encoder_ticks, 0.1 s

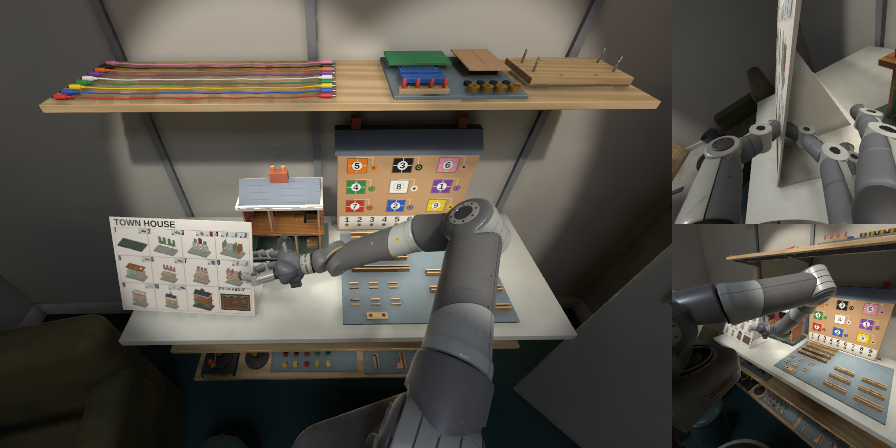R joints 46 79 50 104 43 35 -39, 641 214 123, 29 92 -27, 79 -38 -47, 0, tips 0 -15 175, 30 95 176, 0 6 176, -30 94 176. Torso joints 778. Base. Camera 18 132 891, 68 -21 -70, -30 -96 0
2572,2948,2622,3229,2542,2451,1603,0,0,-15,175,30,95,176,0,6,176,-30,94,176,778,0,0,2048

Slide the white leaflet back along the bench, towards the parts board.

2589,2929,2599,3227,2502,2501,1609,0,0,-4,170,30,95,176,0,-11,168,-30,94,176,778,0,0,2048
